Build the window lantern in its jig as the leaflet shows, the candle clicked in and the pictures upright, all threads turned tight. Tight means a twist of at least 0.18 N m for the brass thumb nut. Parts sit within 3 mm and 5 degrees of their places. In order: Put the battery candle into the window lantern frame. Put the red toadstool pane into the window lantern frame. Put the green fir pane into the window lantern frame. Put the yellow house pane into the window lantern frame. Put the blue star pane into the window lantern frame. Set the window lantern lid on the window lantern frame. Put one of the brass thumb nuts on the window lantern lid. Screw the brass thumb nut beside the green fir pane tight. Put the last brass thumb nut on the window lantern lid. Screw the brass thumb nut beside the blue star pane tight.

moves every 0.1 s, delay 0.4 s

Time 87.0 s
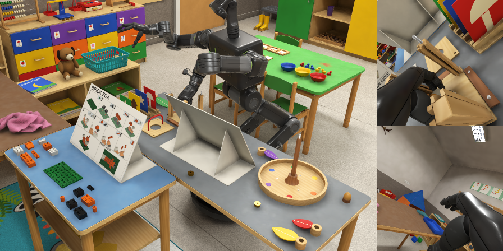C530 R416685808424564486437423488096t515488623i521606624m504606625r487607622l472604602e482715884 L500753727506600492574501568029t513474623i524431625m506430624r490457556l478458551e525669678

L501494499t505464485i497517495m500516494
L501494500t505467487i497516495m500516494
L502495500t504469489i498515496m500515495
Lt504470490m499514495
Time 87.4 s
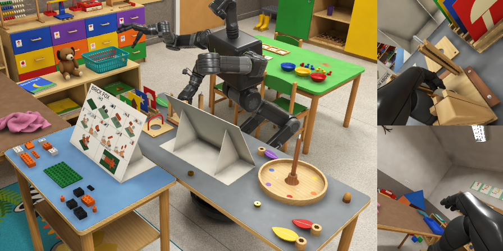C530 R416685808425564486437423488096t515488623i521606624m504606625r487607622l472604602e481715884 L500753726507599493574500568029t513475624i524431625m506430624r490457556l478458551e525669678

Lt504471490i498514496
hold
Lt503472490
Lt504468488i498516495m500516494
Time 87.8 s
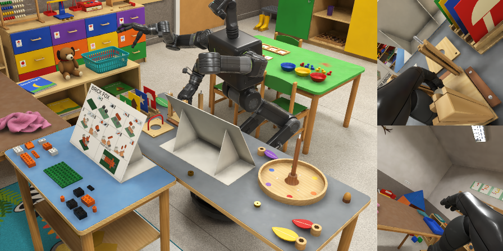C530 R416685808425564486437423488096t515488623i521606624m504606625r487607622l472604602e482715884 L500751726507599493574500567030t514475624i524430625m506430625r490457556l478458551e526668677

L501500500t504465486i498518495m500517493
Lt504464486m500518493
L501502500
L501503500
L501503500t504466486i497517495m499517493
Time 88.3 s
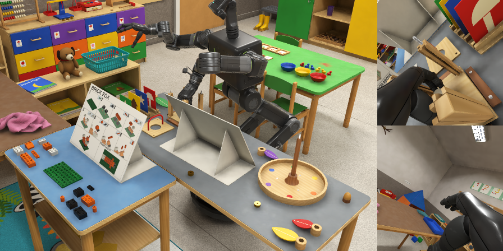C530 R416685808425564486437423488096t515488623i521606624m504606625r487607622l472604602e482715884 L500751726507599493574500567030t514475624i524430625m506430625r490457556l478458551e526668677

Lt503474492i498513497m499513496
Lt501491498i500504499m500504499
L501499499t500501500i501500500m501500500
Lt500501500i500499500m501499500
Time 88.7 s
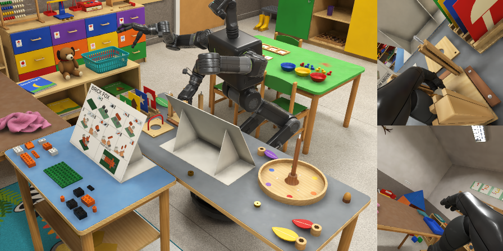C530 R416685808425564486437423488096t515488623i521606624m504606625r487607622l472604602e482715884 L500753727507599493574500567029t513475624i524430625m506430625r490457556l478458551e525669678

Lt500501500i500498500m500498500
Lt500501500i500497500m500497500
Lt500506500i500494500m500494500r500501501l500501501
Lt501508500i499494500m500494500r500501502
L501498500t501506500i499497500m500497500r500502506l501502505
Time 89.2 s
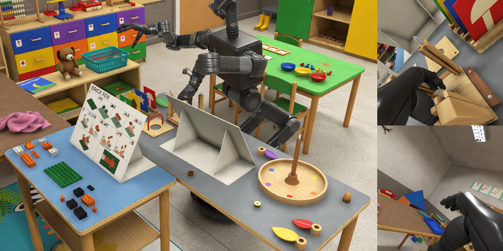C530 R416685808425564486437423488096t515488623i521606624m504606625r487607622l472604602e482715884 L500752726507599493574500567035t513478624i525428625m506428625r490457556l478458551e525669678

L501494500t501502500r500501504l501501504
L501487500l501502504e504489499
L502475499t501499500r500500502l500501504e509480499
L502464499l500500504
L501455500r500500502
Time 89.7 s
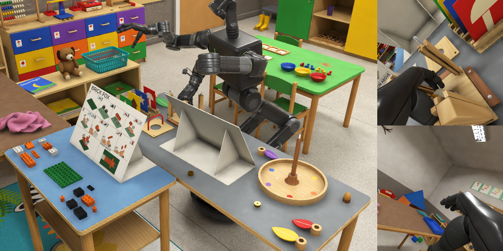C530 R416685808425564486437423488096t515488623i521606624m504606625r487607622l472604602e482715884 L500752727507599493574500568047t514485624i524423625m506422625r490459560l478460554e525668677

L501450500r500500502
L501452500r500500502
L501459499r500500502e519477498
L501471499r500500502
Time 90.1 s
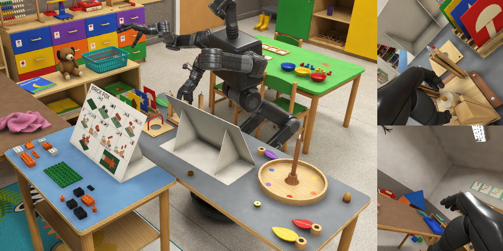C530 R416685808425564486437423488096t515488623i521606624m504606625r487607622l472604602e481715884 L500741726507599493574500567046t515484624i524423625m506422625r490459562l478461559e531659676

L501482500
L501491500
hold
hold
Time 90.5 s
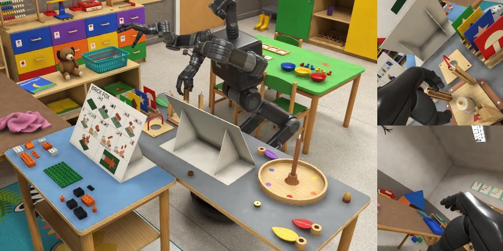C530 R416685808425564486437423488096t515488623i521606624m504606625r487607622l472604602e481715884 L500722726507600493574500568046t515484624i524423625m506422625r490459565l478461560e539650675

hold
hold
hold
L501500500
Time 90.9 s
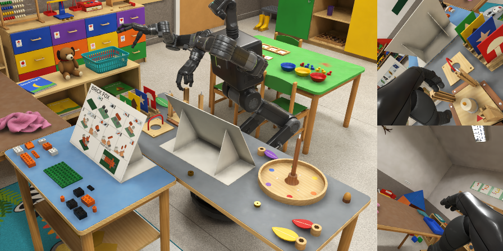C530 R416685808425564486437423488096t515488623i521606624m504606625r487607622l472604602e481715884 L500719727507599493574500567046t515484624i524423625m506422625r490459566l478461560e540649675

hold
L501500499
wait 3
Rr500499500
Ri501500500m501500500r500480501l501492504
Ri502500500m502500500r501448487l503463506
Ri502500500r502437457l507439486
Rr502458447l506447460
Rr502486461l505473456
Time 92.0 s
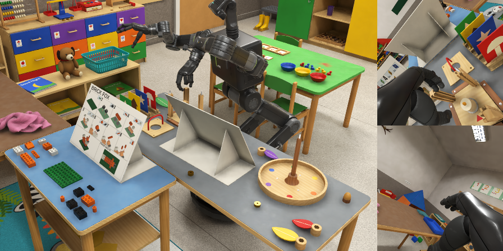C530 R416685808425564486437423488096t515488623i521606624m504606625r487601622l472603603e481715884 L500719726507599493574500567046t515484624i524423625m506422625r490459566l478461560e539649675

Rr501499487l501496474
Rr500500498l500500491
R502499499t500501500i501499500m500499500r500500498 L502498499
R504501495501499499500l500500498 L503496495499500501500
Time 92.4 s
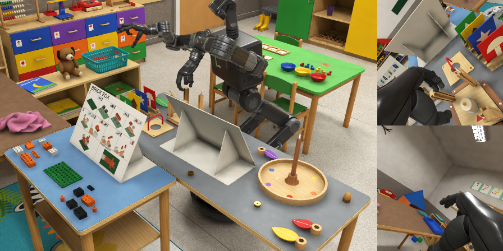C530 R416685808425564486437423488096t515488623i523606624m506606625r490540571l479538572e481715884 L500719726507599493574500567046t515484624i524423625m506422625r490459566l478461560e539649675

R507504490502497497500t500502501i500496501m500497500r500501497l500501497 L505492490498499502500
R512508480504495493500t500506502i500496501m500499500 L509485480497499504500
R517513472505494489500t500514503i500492502m500495501r500500498l500500497 L512478470495498506500
R521517463507492487500t500507500i500494500m500496500r500499500l500500499 L515472461493498508500
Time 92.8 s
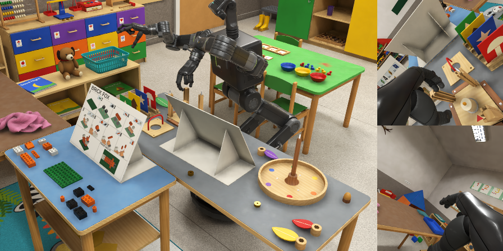C530 R416686808425565486436424488096t515489623i524604624m506606625r490540568l479538562e481715883 L500719726507599492574500567046t515484624i524423625m506422625r490459566l478461560e540649674

R523520459508490485500t500505500i500493500m500493500r500500501 L517469458492497509500e547494479
R524522457508489484500t500505499i500492500m500490500r500500501 L518468456492497509500e553497479
R525523457508489484500t500504500i500495500m500488500 L518468456492497509500
R524523457509490484500t500509500i500492500m501489500 L517468456492497508500
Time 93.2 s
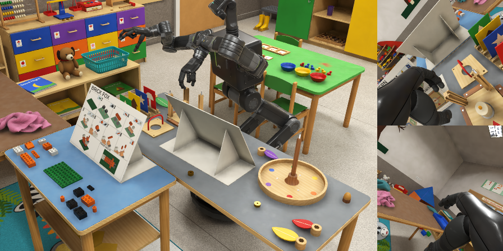C530 R423692797436575485428434477084t515500626i524597626m506601626r490540566l478539559e473717874 L504711714499599486572511569046t515484624i524423625m506422625r490459566l478461560e552647667

R524523456509490483500t500506500i500498500m500498500r500500499 L517467455491497509500
R524522456508489484500t501523498i499489499m500491498r500500497l501500498e485496458 L517468456491497509500
R525522457508489484500t500500499i500498500m500496500r500501500l501500500e486486468 L518468456491497509500
R524522458508490484500t500501500i500494500m500491500r500500501e487480472 L517468457492497509500
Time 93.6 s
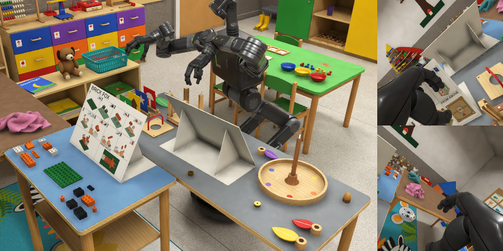C530 R433703778458590487420456458069t515504625i524589626m506588626r490540567l478539560e464719856 L510697695487596474566528570046t515484624i524423625m506422625r490459566l478461560e575648658

R523523458508490484500t499500500i501492500m500489501l500500501e490484470 L517469457492497509500
R521521462507491485500t500511500i500488500m500488500e494493468 L516473456491497509500
R518518468506492488500t500511500i500488500m500489500e496496472 L517479456491497509500
R513512478504494491500t500510500i500494500m500495500e498498480 L517488455491497508500
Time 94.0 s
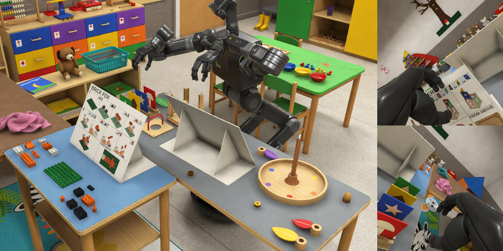C530 R444713760482598494420482442054t515513624i523582626m506582625r490540566l479539559e457714841 L517684675476590463559544568046t515484624i524423625m506422625r490459566l478461560e596659652

R508506487502497495500t500503500i500495500m500496500e499500488 L518497454491497508500
R504502495500499498500t500503500 L518507454491497508500
Rt500505499i500495499m500496499r500500499 L517515454490497508500
Rt500501500i500499500m500499500r500501500 L515517458491498508500
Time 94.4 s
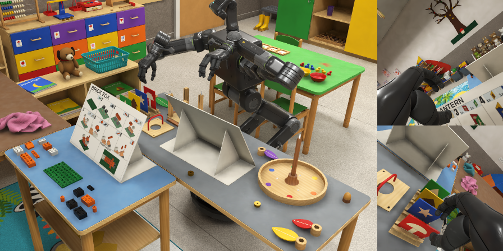C530 R452721746501600503426502433029t515524624i524569626m506568625r490540566l479539559e455712829 L523675655467581451549559564046t515484624i524423625m506422625r490459566l478461560e613675651

Rm500501500r500501500 L513516464492498507500
Rt500499500i500502500r500500501 L510511474495498505500
Rm500501500r500499500 L506506485497499503500
L503502494
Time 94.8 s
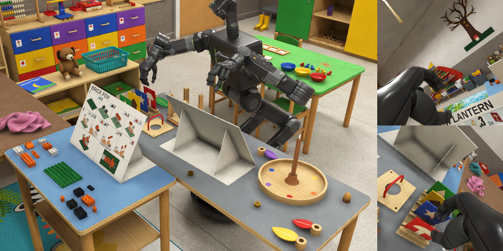C530 R453722745502600503427504432021t515528624i524565625m506565625r490540566l479539559e455712827 L529680635460570440540572557046t515484624i524423625m506423625r490459566l478461560e628696657

hold
hold
L500498502
hold
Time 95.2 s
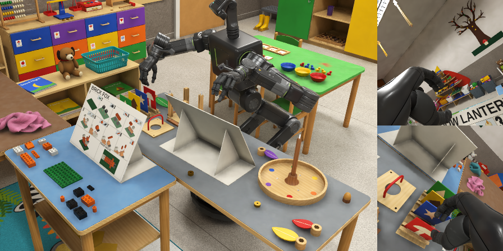C530 R453722745502600503427504432024t515527624i524566625m506567625r490540566l479539559e455712827 L532683627458565436535576554046t515484624i524423625m506423625r490459566l478461560e633703661

hold
R500499501 L500498502
R499500501 L499497504499500500500
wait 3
R501503502
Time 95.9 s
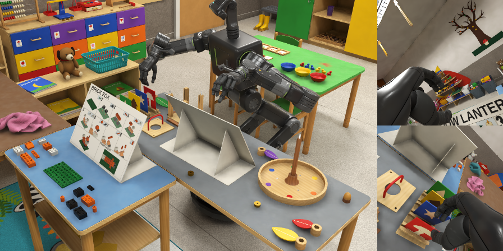C530 R452722745502600503427504432024t515527624i524566625m506567625r490540566l479539559e455712827 L532683627458564436535577554046t515484624i524423625m506423625r490459566l478461560e633702661

R501508501t500501500i500499500m500499500
R501514501t500503500m500498500r500501499
R500517501t500501500r500501500
R500517502t500501500
R500514502t500505499i500497500m500497499r500500499l500500499
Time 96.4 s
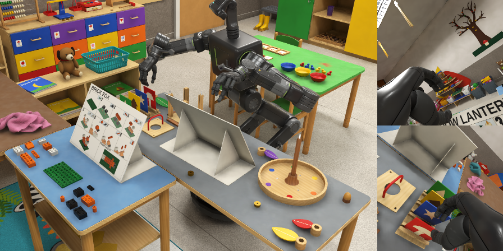C530 R452723745502600503427504432024t515527624i524566625m506567625r490540566l479539559e456713828 L532683627458564436535577554046t515484624i524423625m506423625r490459566l478461560e633702661

R501510501t500503500i500496500m500497500r499500500l500500501
R501506501t500502500i500499500m500498500l501500500 L501498501
Rt500499501i500499500r500500501l500500501
Rt500501500i500499500m500499500
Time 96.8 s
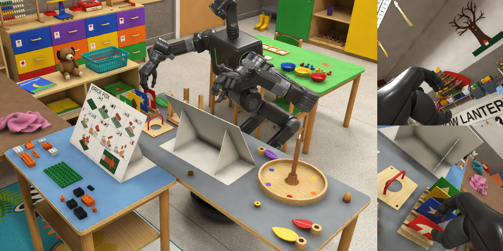C530 R452730745502600503427504432021t515529624i524565625m506565625r490541566l479539559e457717830 L532683627458564436535577554046t515484624i524423625m506423625r490459566l478461560e633702661

Rt500505498i499496499m500497499r500500498l500500498
Rt500501500i499500500m500499500r500500499l501500500
Rt500501501i500499501m500498501r500500501
R500500501t500500502i501497501m500497501r500500501l500500501
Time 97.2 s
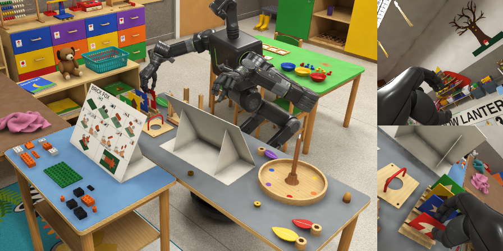C530 R453733745502600503427504432016t515532624i524563625m506562625r490540566l479539560e457718831 L532683627458564436535577554046t515484624i524423625m506423625r490459566l478461560e633702661

Rt500503500m500495500
Rt500506500i500493500m500494500
Rt500506500i500494500m500495500
Ri500493500m500495500
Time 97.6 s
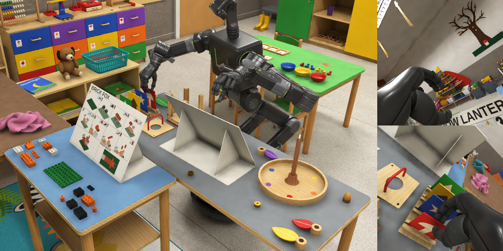C530 R453733745502600503427504432012t515534624i523561626m506560626r490540566l479539560e457718831 L532683627458564436535577554046t515484624i524423625m506423625r490459566l478461560e633702661

Rt500501499i500498499m500499499
Rt500506497i499497498m500497498r500500499l500500499
R501499501t501511496i498495497m500496497r500500497l501500497
R501494501t502514495i499497498m500495498
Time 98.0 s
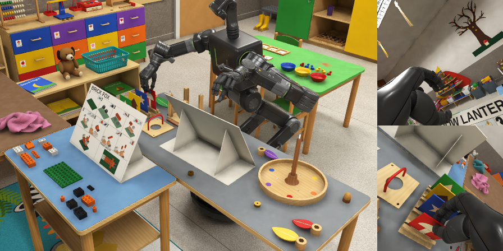C530 R452733745502600503427504432001t515538625i524554626m506554626r490540566l478539560e457718831 L532683627458564436535577554046t515484624i524423625m506423625r490459566l478461560e633702661

R501487501i499498498m500496498r500500497l501501497
R501477500i499498498r500500497l501500497
R503467498t502512496i499498498l501500498e494480489
R507457496i500498498r500500497l500500498e490463489
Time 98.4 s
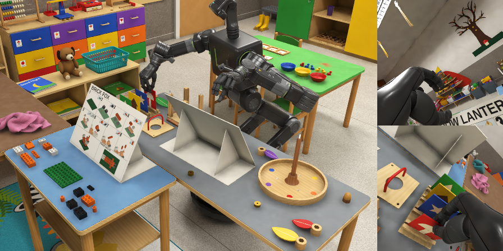C530 R453733745502600503427504432000t515538625i523551626m506552625r490540564l479539558e457718830 L532683627458564436535577554046t515484624i524423625m506423625r490459566l478461560e633702661

R511451494499500501500e489448492
R512449493t502513496i500498498m499496498r500501497l500500498e492442492
R512447493499500501500e497444491
R512447493499500502500i499499498r500501498l500501498e501443493
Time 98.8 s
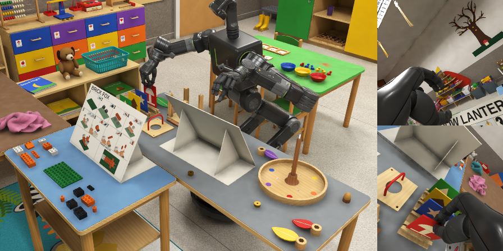C530 R453722744502600503427503432000t515538624i523551626m507552625r490540561l479539555e455709826 L532683627458564436535577554046t515484624i524423625m506423625r490459566l478461560e633702661

R513449493e504448492
R515453491498500501500e507454490
R518459488498500501500t502511496i499494497r499501499l500501499e510458486
R523470485499500501500e511464484
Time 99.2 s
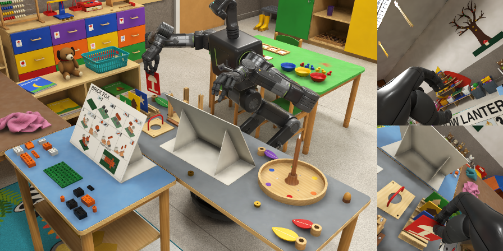C530 R458701740500600501427501432000t514538624i523551626m506553625r490541558l479540553e453684823 L532683627458564436535577554046t515484624i524423625m506423625r490459566l478461560e633702661

R528480481499500502500e512468480
R534492477t501510496r500501499e513476474
R537502474498500502500e512485470
R540509472e513491464
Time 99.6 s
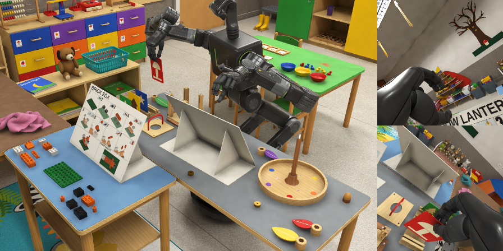C530 R465683735498600500426499432000t515540624i524554625m506553625r490542557l478541551e456666818 L532683627458564436535577554046t515484624i524423625m506423625r490459566l478461560e633702661

R539511472e517485467
R531521480499500501500e513489477
R520531488498500502500e506502483
R509530496e499511490
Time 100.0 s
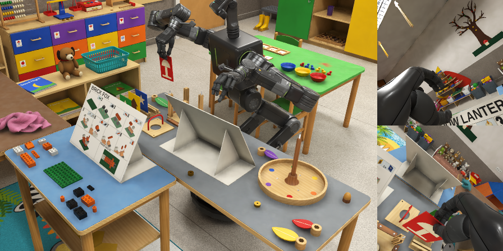C530 R479681724496600498426496432000t515540624i524554625m506553625r490542556l478542551e462659805 L532683627458564436535577554046t515484624i524423625m506423625r490459566l478461560e633702661

R502525500e496512496
R500513501
hold
hold
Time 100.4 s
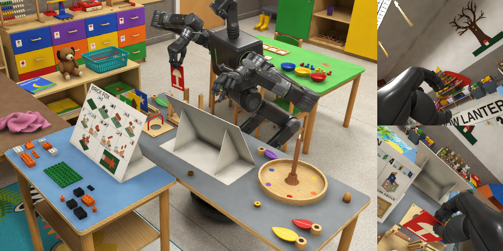C530 R490691716493600497427493433000t515540624i524554625m506553625r490543556l478542551e465658798 L532683627458564436535577554046t515484624i524423625m506423625r490459566l478461560e633702661

Rt501510497i499494498m499494497r500501500
hold
R500499502
R499500502500499500500
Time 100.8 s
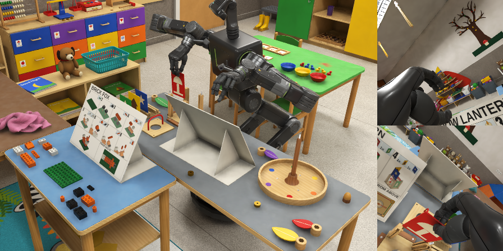C530 R490697716494600497427493432000t515540624i524554625m506553625r490543556l478542551e464660798 L532683627458564436535577554046t515484624i524423625m506423625r490459566l478461560e633702661

R498502503
R497503503500498500500
R497502503
R498501502
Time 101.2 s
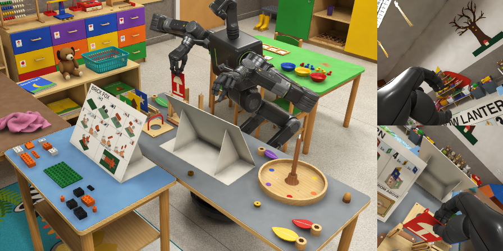C530 R490697716494600497427493432000t515540624i524553625m505553625r490543556l478542551e464660798 L532683627458564436535577554046t515484624i524423625m506423625r490459566l478461560e633702661

R499500502499499500500
hold
hold
hold
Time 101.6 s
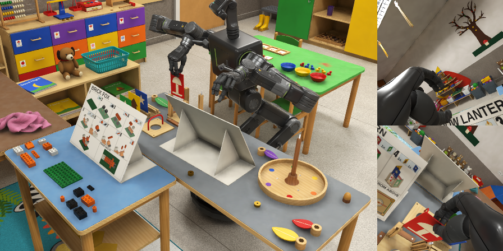C530 R489698717494600497428493431000t515540624i524553625m505553625r490543556l478542551e463661799 L532683627458564436535577554046t515484624i524423625m506423625r490459566l478461560e633702661

hold
R500500501500501499500
R500501501
R500502502501500499500
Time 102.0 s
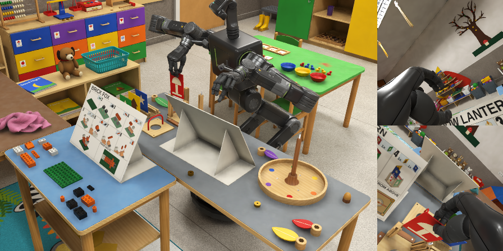C530 R489698717494600496429493430000t515540624i524553625m505553625r490543556l478542551e462662800 L532683627458564436535577554046t515484624i524423625m506423625r490459566l478461560e633702661

R500503502
R499503502
R499503502501500501500
R500503502
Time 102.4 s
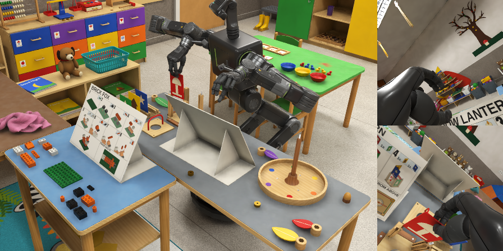C530 R489699717495600497428494431000t515540624i524553625m505553625r490543556l478542551e462662800 L532683627458564436535577554046t515484624i524423625m506423625r490459566l478461560e633702661

R502503500501500502500
R503503499502500502500
R503502498502500502500
hold
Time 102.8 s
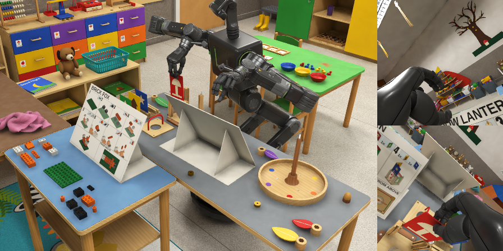C530 R489701717495600498428495430000t515540624i524553625m505553625r490543556l478542551e462663799 L532683627458564436535577554046t515484624i524423625m506423625r490459566l478461560e633702661

R502499500
R501499501
hold
hold
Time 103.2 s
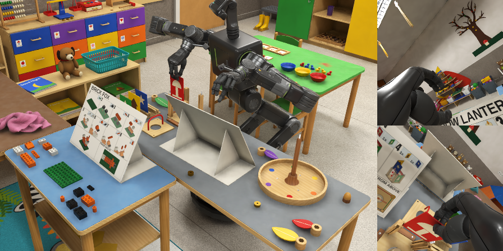C530 R489702716492600500429495430000t515540624i524553625m505553625r490543556l478542551e463663797 L532683627458564436535577554046t515484624i524423625m506423625r490459566l478461560e633702661

R501504501500500501500
R501511501501500501500
R502521500501500501500
R501528500501500501500
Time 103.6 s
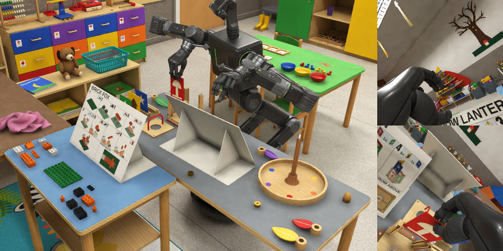C530 R490702716492600500429494430000t515540624i524553625m505553625r490543556l478542551e463663797 L532683627458564436535577554046t515484624i524423625m506423625r490459566l478461560e633702661

R501535500
R501537501e497517495
R501538502e498517495
R500535502e498516496
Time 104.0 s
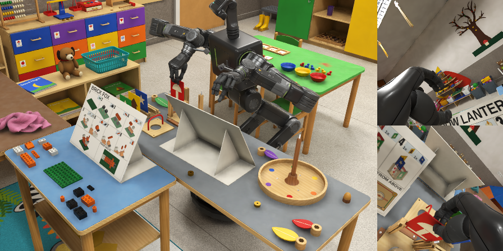C530 R490711715491600502429494430000t515540624i524553625m505553625r490543556l478542551e463666795 L532683627458564436535577554046t515484624i524423625m506423625r490459566l478461560e633702661

R500527501
R500518501
R501510501
R500505501
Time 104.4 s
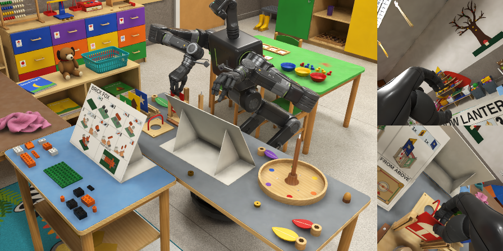C530 R490727715490600502429494430000t515540624i524553625m505553625r490543556l478542551e461674793 L532683627458564436535577554046t515484624i524423625m506423625r490459566l478461560e633702661

hold
hold
hold
R500499501t501508498i499496499m500496498
